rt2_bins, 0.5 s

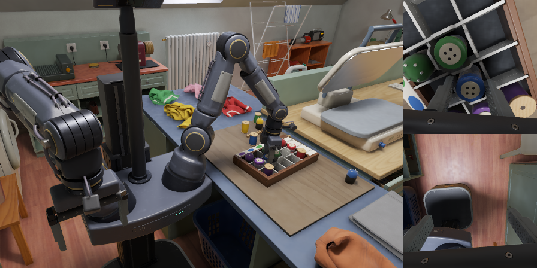R 371 -247 1136, 0 0 -100, 0 -100 0, 110. L 143 508 920, 0 0 -100, 90 -44 0, 46. Base. Camera 813 -304 1598, -71 49 -50, 55 84 4

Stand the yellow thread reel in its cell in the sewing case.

0 128 128 128 128 128 128 0 72 153 160 128 126 128 130 128 128 128
